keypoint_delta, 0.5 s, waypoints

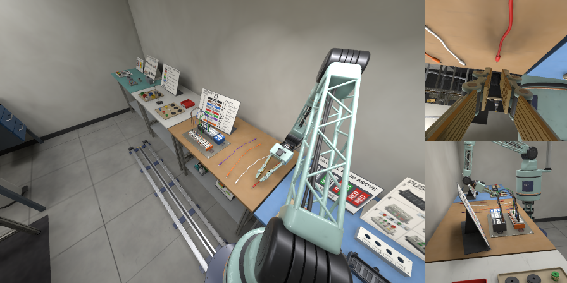R 308 797 494, -67 50 -55, 63 0 -78, 19. Base. Head -20 44. Camera 861, 0 70 72, 100 0 0

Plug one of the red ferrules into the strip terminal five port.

R481538484501502501501502501 B500500500
